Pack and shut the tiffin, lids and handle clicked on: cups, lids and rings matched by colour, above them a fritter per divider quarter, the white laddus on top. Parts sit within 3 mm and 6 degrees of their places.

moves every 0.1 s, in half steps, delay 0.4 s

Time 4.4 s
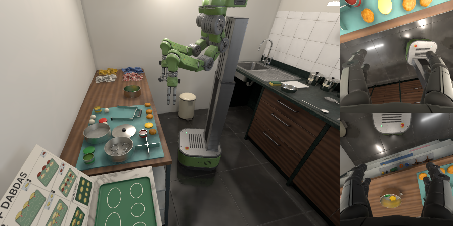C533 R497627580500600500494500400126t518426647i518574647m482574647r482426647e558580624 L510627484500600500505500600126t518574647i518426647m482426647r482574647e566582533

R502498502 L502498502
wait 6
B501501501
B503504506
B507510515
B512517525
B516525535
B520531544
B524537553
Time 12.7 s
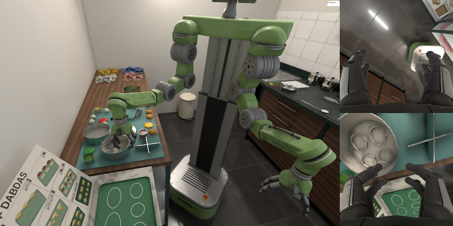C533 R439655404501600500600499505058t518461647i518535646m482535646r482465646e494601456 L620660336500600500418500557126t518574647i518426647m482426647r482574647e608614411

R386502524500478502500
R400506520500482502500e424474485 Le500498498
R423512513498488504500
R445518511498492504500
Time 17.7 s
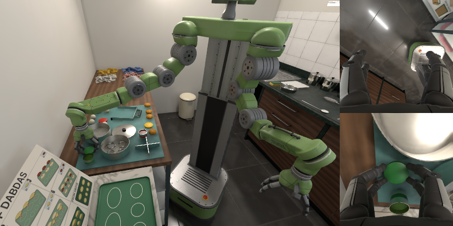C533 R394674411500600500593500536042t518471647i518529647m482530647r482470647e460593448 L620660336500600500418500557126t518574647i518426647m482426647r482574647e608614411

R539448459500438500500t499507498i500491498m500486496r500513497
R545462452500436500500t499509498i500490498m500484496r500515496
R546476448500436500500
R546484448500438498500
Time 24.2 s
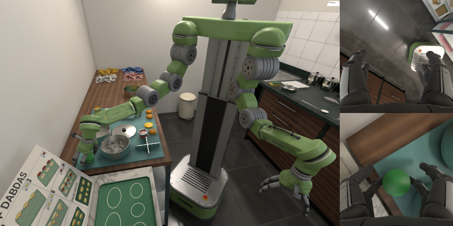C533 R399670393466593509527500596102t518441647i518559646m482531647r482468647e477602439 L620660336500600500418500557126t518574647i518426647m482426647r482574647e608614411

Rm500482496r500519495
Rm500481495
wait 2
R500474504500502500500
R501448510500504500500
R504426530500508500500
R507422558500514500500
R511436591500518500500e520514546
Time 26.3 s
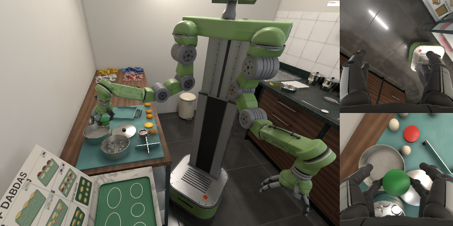C533 R406651462474593524570501572102t518441647i518559646m482530647r482469647e492611471 L620660337500600500418500557126t518574647i518426647m482426647r482574647e608614411

R516498633502532500500
R516496631502532500500
R516496631502534500500
R516496631502534500500
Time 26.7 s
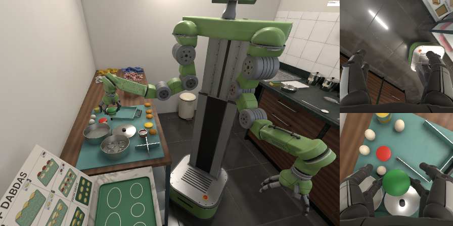C533 R410650489481594529584500554102t518441647i518559646m482530647r482469647e495612479 L620660337500600500418500557126t518574647i518426647m482426647r482574647e608614411

R518496629502532500500
R516494631502532500500
R518496631500530500500
R518496629500530500500
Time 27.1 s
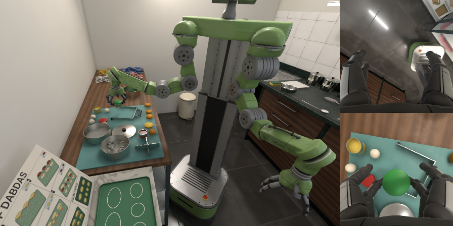C533 R413650516488593534595500533102t518441647i518559646m482530647r482469647e494612486 L620660337500600500418500557126t518574647i518426647m482426647r482574647e608614410

R518496629502530500500
R516494629502530500500
R516494629502528500500
R516494629502526502500
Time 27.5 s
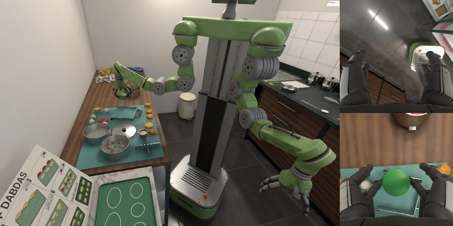C533 R416650540495594535599500514102t518441647i518559646m482530647r482469647e490610495 L620660337500600500418500557126t518574647i518426647m482426647r482574647e608614410

R516494629502526502500
R517494627502524502500
R517494625502522500500
R514496617500520500500
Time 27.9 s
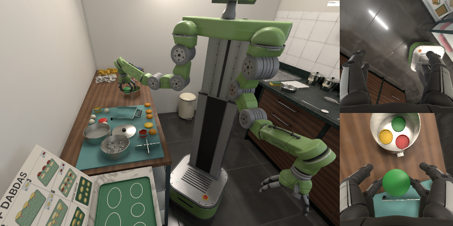C533 R419649567503594535600499493102t518441647i518559646m482530647r482469647e483606507 L620659337500600500418500557126t518574647i518426647m482426647r482574647e608614410

R513496605500518502500
R510500585502512502500
R508502566502508502500
R505504542502506502500
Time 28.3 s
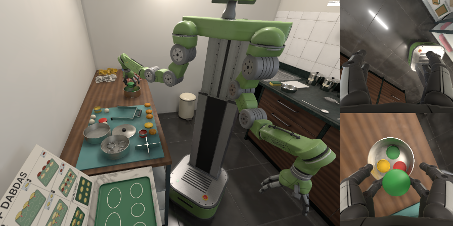C533 R423649593510594534597499476102t518441647i518559646m482530647r482469647e476598523 L620659337500600500418500557126t518574647i518426647m482426647r482574647e608614410

R503506526502504502500
R502506514
R501506508
hold
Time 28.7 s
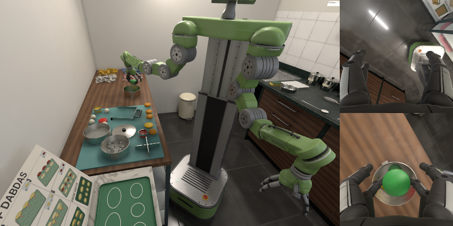C533 R424650608512594533595499468102t518441647i518559646m482530647r482469647e472591533 L620659337500600500418500557126t518574647i518426647m482426647r482574647e608614410

R502502500
L502500500
hold
hold
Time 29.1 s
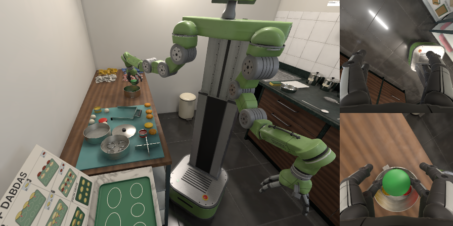C533 R424651610512593534595500468102t518441647i518559646m482530647r482469647e472590535 L620659337500600500418500557126t518574647i518426647m482426647r482574647e608614410

R502496500500502500500
R502500498
R499520494506500499500
R497544490512500497500
R497558488514500496500
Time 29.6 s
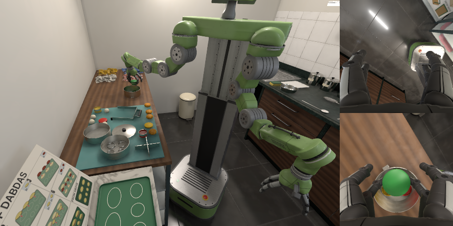C533 R425652610512593534595500467102t518441647i518559646m482530647r482469647e472590535 L620659337500600500418500557126t518574647i518426647m482426647r482574647e608614410

R497556492512500497500
R502546496508500497500
R502530500
R502518500
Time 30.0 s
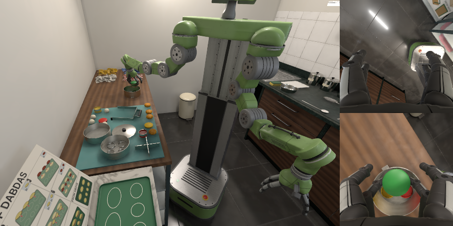C533 R424658609514591539594500467102t518441647i518559646m482530647r482469647e471595532 L620659337500600500418500557126t518574647i518426647m482426647r482574647e608614410

R502510498
R501504494
R499502492
R500500498494500503500
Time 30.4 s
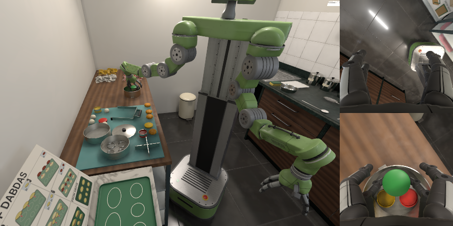C533 R424667609515589543594499467102t518441647i518559646m482530647r482469647e471597531 L620659337500600500418500557126t518574647i518426647m482426647r482574647e608614410

R502502504487500506500
R505504507485500506500
R505506507489500505500
R504502503494500503500
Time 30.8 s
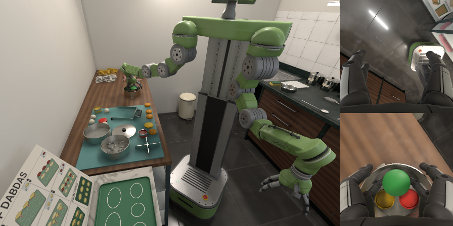C533 R424669608515590542594500467102t518441647i518559646m482530647r482469647e471598531 L620659337500600500418500557126t518574647i518426647m482426647r482574647e608614410

hold
hold
hold
hold
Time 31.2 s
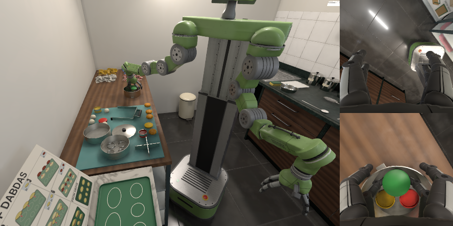C533 R424670609512593534594500467102t518441647i518559646m482530647r482470647e470594535 L620659337500600500418500557126t518574647i518426647m482426647r482574647e608614410

hold
hold
R502500498
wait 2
Rm500515500r500485500
Rm500517500r500483500
Rm500518500r500482500
Rm500508499r500491499
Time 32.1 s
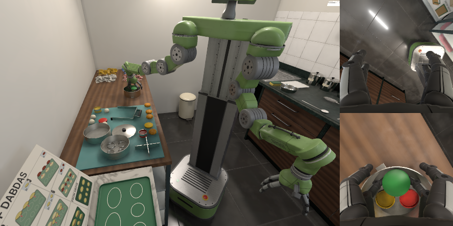C533 R424670609512593534594500467102t518441647i518559646m482530647r482470647e470594535 L620659337500600500418500557126t518574647i518426647m482426647r482574647e608614410

Rm500499499r500502499
R502496500m500493499r500507498
Rm500492499r500510498
Rm500496500r500505500
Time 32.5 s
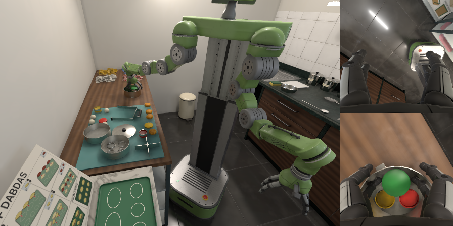C533 R424670609512593534594500467102t518441647i518559646m482545647r482454647e470594535 L620659337500600500418500557126t518574647i518426647m482426647r482574647e608614410

Rm500501500r500500501
Rr500497501
hold
Rr500498500
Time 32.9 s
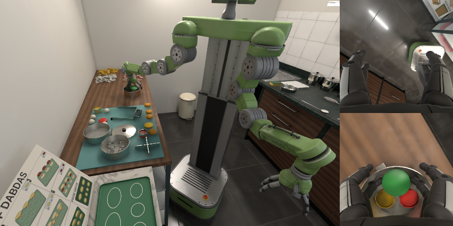C533 R424670609512593534594500467102t518441647i518559646m482540646r482460647e470594535 L620659337500600500418500557126t518574647i518426647m482426647r482574647e608614410

R502494500t500510500i500496500m500499500r500499500
R502472500t500516500i500491500
R502448496t500517500i500487500
R500422484498496500500t500505500i500487500
R499414462498492500500t500501500i500489500
R495436424496484500500t500503500i500494500
R493470388494478501500t500502500m500497500r500504500e530534428 Le500502500
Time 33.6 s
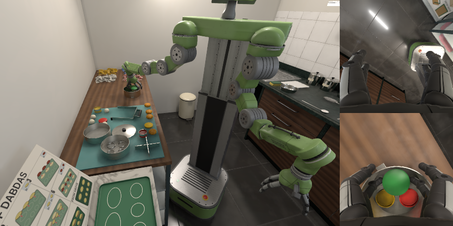C533 R424666609512593534594500467085t518453647i518553646m482540646r482460647e471594534 L620659337500600500418500557126t518574647i518426647m482426647r482574647e608614410

R490492370494474499500t500509499i500488499m500487498r500514498
R488500368494472499500t500502500i500497500m500498500r500503500
R488506368492468499500i500501500m500504500r500496500
R488504368492466499500t500497500i500505501m500508501r500492501
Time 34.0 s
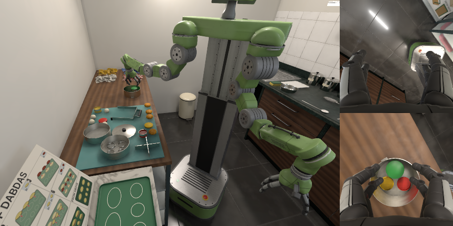C533 R422652594507594533597501478067t518459647i518541646m482539646r482460647e477599523 L620659337500600500418500557126t518574647i518426647m482426647r482574647e608614410

R488504368492464499500
R488504368490464499500t500499500
R488504370490462497500
R488506368490460497500
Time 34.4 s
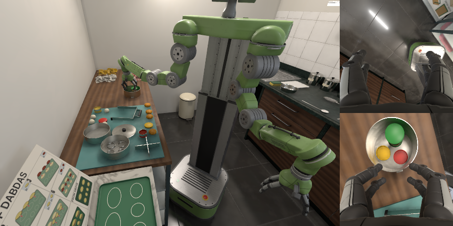C533 R420652570501595531600500497061t518461647i518538646m482537646r482463646e484606508 L620659337500600500418500557126t518574647i518426647m482426647r482574647e607614410

R488506368490460497500
R488504368490460497500
R486504371491458495500
R486506371491458495500
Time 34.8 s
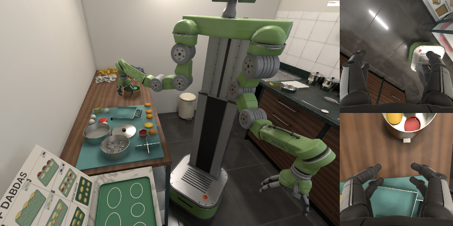C533 R417653543494597525597500524064t518460646i518540647m482540647r482460647e490610496 L620659337500600500418500557126t518574647i518426647m482426647r482574647e608614410

R486506371491458495500
R486504371491460493500
R486504371491460493500
R486504371491460495500
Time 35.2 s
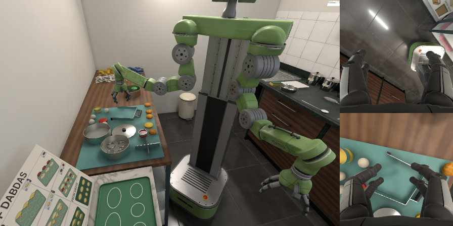C533 R414654515491598517586499551064t518460646i518540647m482540647r482460647e493610489 L620659337500600500418500557126t518574647i518426647m482426647r482574647e608614410

R486504371493460495500
R486504371493462493500
R486502371493464493500
R486502371495464495500
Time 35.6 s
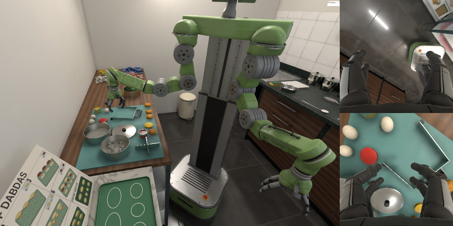C533 R411655487491599509567499574064t518460646i518540647m482540647r482460647e491609482 L620659337500600500418500557126t518574647i518426647m482426647r482574647e608614410

R486502371495466495500
R486502371495468495500
R487502379496472497500
R489502391498476496500
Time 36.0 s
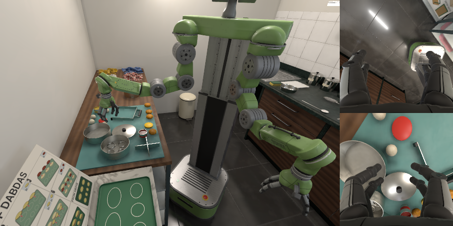C533 R408656460495600504545499589064t518460646i518540647m482540647r482460647e484606473 L620659337500600500418500557126t518574647i518426647m482426647r482574647e608614410

R491500408498482496500
R491500429496486498500
R494500450496490500500
R496498468498494500500
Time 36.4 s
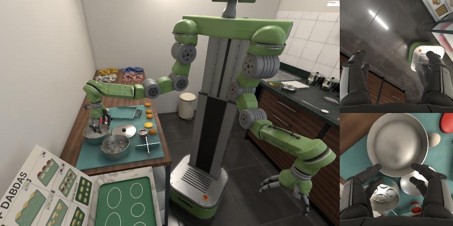C533 R405657430499600502522499598064t518460646i518540647m482540647r482460647e475602461 L620659336500600500418500557126t518574647i518426647m482426647r482574647e608614411

R500498482
R501500490
R499500494
R500498496500498500500
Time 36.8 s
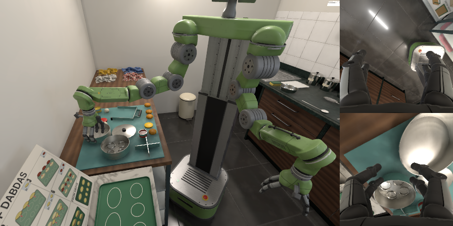C533 R403657418500600500514499599064t518460646i518540647m482540647r482460647e471598455 L620659337500600500418500557126t518574647i518426647m482426647r482574647e608614411

hold
hold
hold
hold
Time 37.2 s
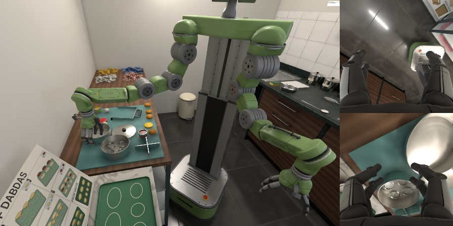C533 R403657416500600500514500599064t518460646i518540647m482540647r482460647e470598454 L620659337500600500418500557126t518574647i518426647m482426647r482574647e608614411

hold
R500498504
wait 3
B498497498
B491489494
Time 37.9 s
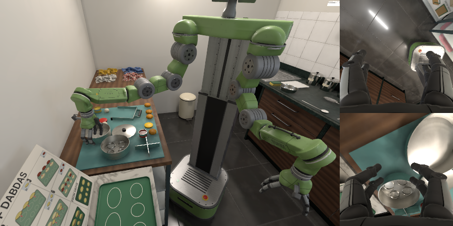C533 R403657416500600500513500599064t518460646i518540647m482540647r482460647e470598454 L620659337500600500418500557126t518574647i518426647m482426647r482574647e608614411

B481479488
B471468482
B464460477
B460456475
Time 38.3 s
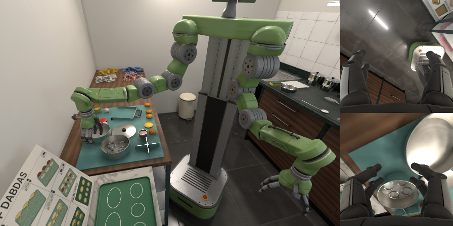C533 R402657419500600501514499599064t518460646i518540647m482540647r482460647e470598457 L619660337500600501418500557126t518574647i518426647m482426647r482574647e606614412

B460455474
B463458476
B468465479
B476474484
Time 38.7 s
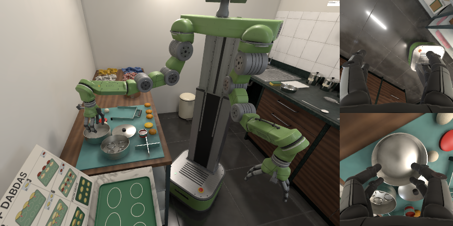C533 R393657457500600500521500598064t518460646i518540647m482540647r482460647e464598484 L603659360500600500422500563126t518574647i518426647m482426647r482574647e598614432

B486485490
hold
hold
hold
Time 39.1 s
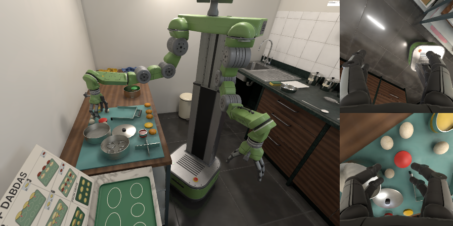C533 R389657485501600500526500596064t518460646i518540647m482540647r482460647e461598511 L593659377500600500426500567126t518574647i518426647m482426647r482574647e591614450

hold
hold
hold
hold
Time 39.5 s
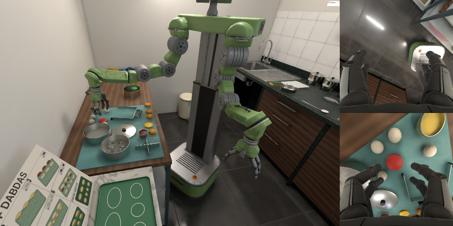C533 R389657484500600501526499596064t518460646i518540647m482540647r482460647e460598513 L593660376500600500426500568126t518574647i518426647m482426647r482574647e591614451

hold
hold
hold
hold
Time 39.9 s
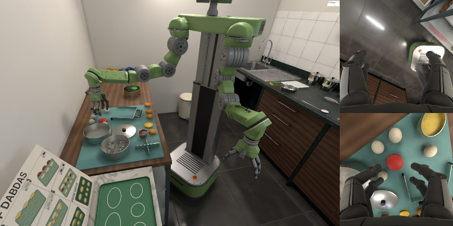C533 R389657486500600500527500596064t518460646i518540647m482540647r482460647e461598513 L593659377500600500426500568126t518574647i518426647m482426647r482574647e591614452

hold
hold
hold
hold
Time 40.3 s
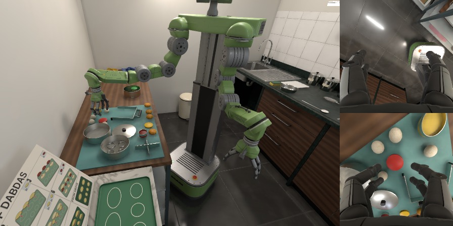C533 R389657485500600500526499596064t518460646i518540647m482540647r482460647e460598513 L593660376500600500426500568126t518574647i518426647m482426647r482574647e591614451

R500522500
R500544498
R500558498
R500560496
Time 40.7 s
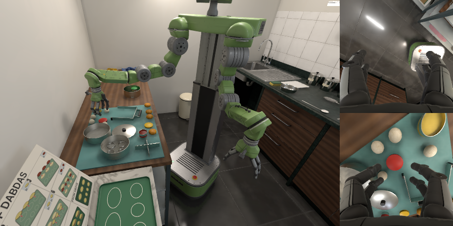C533 R389657485500600500527500596064t518460646i518540647m482540647r482460647e460598513 L593659376500600500426500568126t518574647i518426647m482426647r482574647e591614451

R500550498
R500534500498500502500
R502522502
R502514502
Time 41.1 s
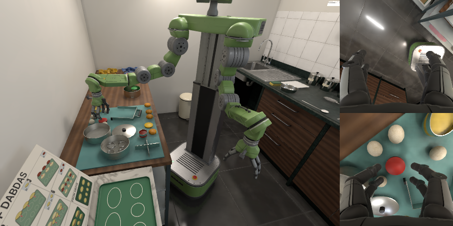C533 R388668485501600501526499596064t518460646i518540647m482540647r482460647e460601513 L593659376500600500426500568126t518574647i518426647m482426647r482574647e591614451

R502506502
hold
hold
hold
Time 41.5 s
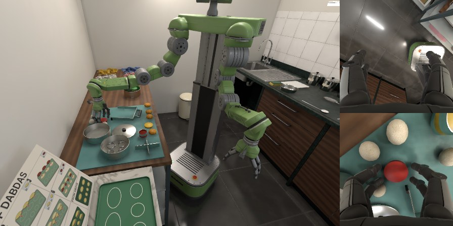C533 R388674484500600500527500596064t518460646i518540647m482540647r482460647e460603513 L593659376500600500426500568126t518574647i518426647m482426647r482574647e591614451

Rt500512500i500488500m500488500r500512500
hold
hold
Rt500504500i500495500m500495500
Rt500505500i500493499m500493499r500507499
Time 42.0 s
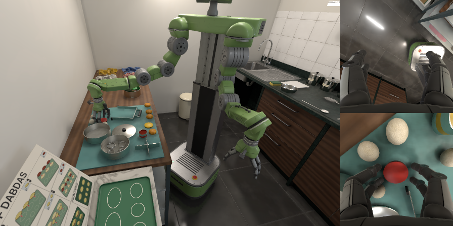C533 R388674485500600500526500596060t518462647i518538647m482538647r482462647e460603513 L593659376500600500426500568126t518574647i518426647m482426647r482574647e591614451

Rt500508499i500489498m500490499r500510499
Rt500509499i500487497m500487498r500513498
Rt500510498i500485496m500485497r500514497
Rt500511497i500483495m500483496r500516496
Rt500512496i500481495m500481495r500517495
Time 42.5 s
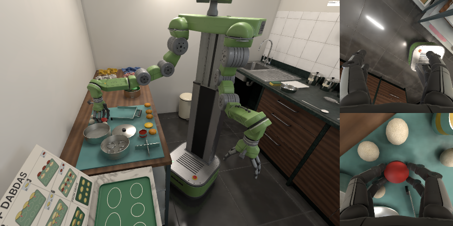C533 R388674485500600500526500596044t518471647i518531647m482531647r482470647e460603513 L593659376500600500426500568126t518574647i518426647m482426647r482574647e591614451

hold
hold
R504474500500508500500
R509452495500518500500
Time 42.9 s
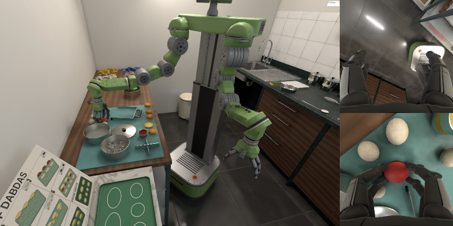C533 R388674485500600500526500596042t519472647i518530647m482530647r482470647e460603513 L593659376500600500426500568126t518574647i518426647m482426647r482574647e591614451

R525438487500538500500
R542440477500554500500
R554452467500564500500
R562470464500566498500
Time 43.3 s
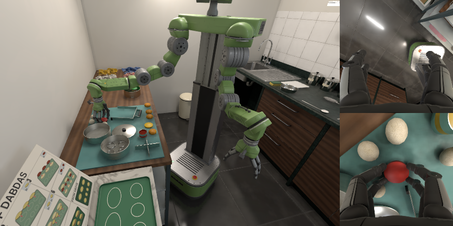C533 R388671484500600500530500595042t519472647i518530647m482530647r482471647e461603513 L592659376500600500426500568126t518574647i518426647m482426647r482574647e591614451

R562484464500568498500
R560492465500568498500
R558496467500566498500
R557496469500566498500
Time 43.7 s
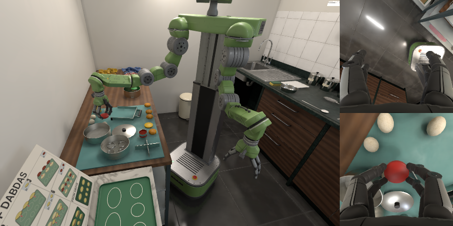C533 R397660479499600500564501576042t519472647i518530647m482530647r482471647e468605512 L593659376500600500426500568126t518574647i518426647m482426647r482574647e591614451

R553496469500566498500
R553496469500566498500
R553498469500566498500
R553496469500566500500
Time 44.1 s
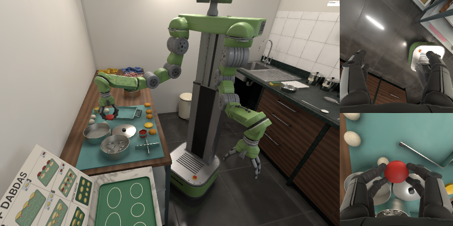C533 R410659471499600500593501537042t519472647i518530647m482530647r482471647e476610510 L593660376500600500426500568126t518574647i518426647m482426647r482574647e591614451

R553496469500566500500
R555496469500568498500
R555496469500568498500
R555496469500566498500
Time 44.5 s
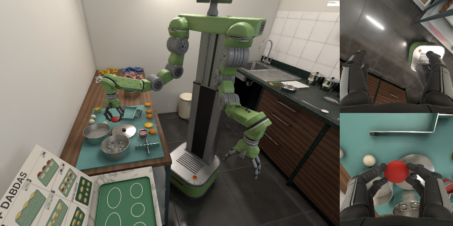C533 R421658465500600500599500489042t519472647i518530647m482530647r482471647e482614509 L593660376500600500426500568126t518574647i518426647m482426647r482574647e591614451

R557496469500566500500
R558496467500566500500
R562496464500566498500e525498491 Le500502498
R564494462500564498500
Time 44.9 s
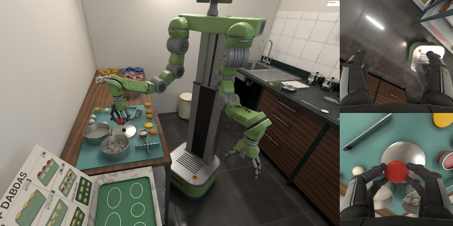C533 R432657458499600500582500443042t519472647i518530647m482530647r482471647e488617507 L593660376500600500426500568126t518574647i518426647m482426647r482574647e591614451

R558496467500554500500
R549498474498542500500
R536496482498528498500
R523498489500518498500
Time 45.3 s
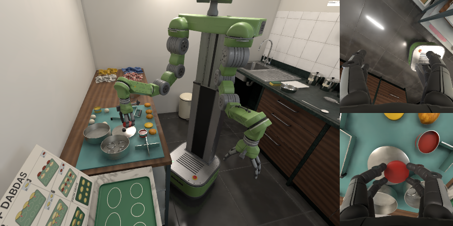C533 R445657450500600500546500411042t519472647i518530647m482530647r482471647e493617506 L593659376500600500426500568126t518574647i518426647m482426647r482574647e591615451

R513498492500512500500
R510498497
R506498499500504498500
R504498500
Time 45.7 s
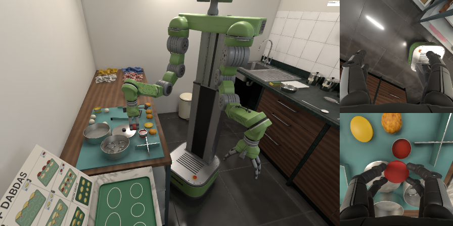C533 R454656444500600500520500402042t519472647i518530647m482530647r482471647e496619504 L593660376500600500426500568126t518574647i518426647m482426647r482574647e590615451

hold
hold
hold
hold
